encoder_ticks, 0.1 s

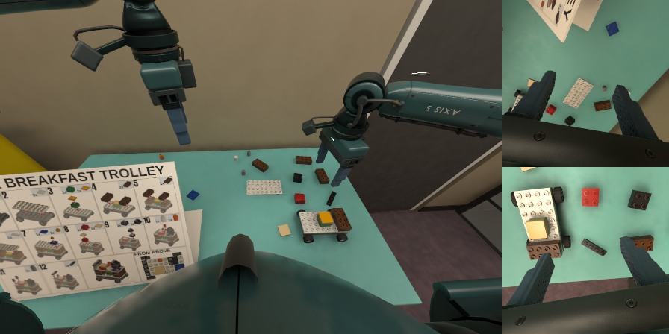R joints 102 56 -99 114 -83 88 -39, 414 -232 166, -1 0 -100, 99 12 -1, 78. L joints 124 34 -100 102 119 -94 -7, 410 118 316, 0 0 -100, 96 29 0, 68. Torso joints 292. Base. Head -3 46. Camera 110 -4 502, 70 -4 -72, -5 -100 0
3204,2683,921,3344,1099,3052,1600,78,3460,2432,909,3206,3407,982,1971,68,292,0,0,2048,2013,2568

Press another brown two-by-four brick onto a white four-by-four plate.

3157,2671,905,3246,1057,3012,1533,78,3460,2432,909,3205,3407,982,1971,68,292,0,0,2048,2014,2568
